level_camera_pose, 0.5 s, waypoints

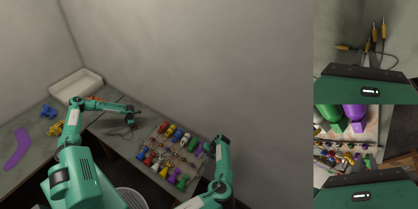R 322 1040 406, -49 85 -21, 78 31 -55, 22. L -219 1141 740, -10 99 -4, 35 0 -94, 21. Base. Camera 1145, 1 76 66, 100 -1 0
R580760352451585479578531445022 L445785435490599496535500406021 B500500500

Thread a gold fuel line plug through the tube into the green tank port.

R581760352451585479577532445022 L445786435490599496535500406001
